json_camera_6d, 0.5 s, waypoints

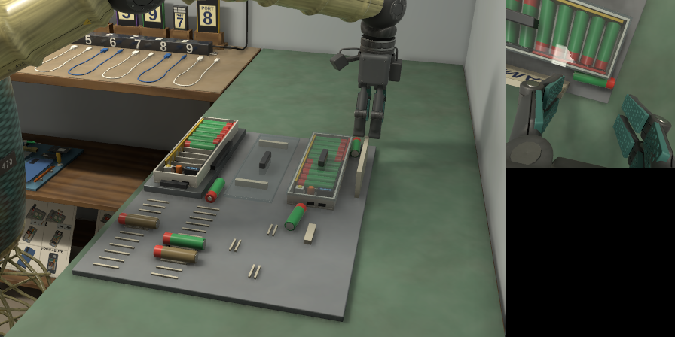R 230 -91 1240, -2 89 45, 25 -43 87, 77. Camera 541, 1 -90 -44
{"arm": {"position": [0.230, -0.091, 1.240], "rotation": [-0.968, -0.127, 0.215, 0.248, -0.429, 0.869], "gripper": 0.077}}

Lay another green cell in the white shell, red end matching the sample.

{"arm": {"position": [0.230, -0.057, 1.256], "rotation": [-0.968, -0.126, 0.219, 0.252, -0.427, 0.869], "gripper": 0.075}}
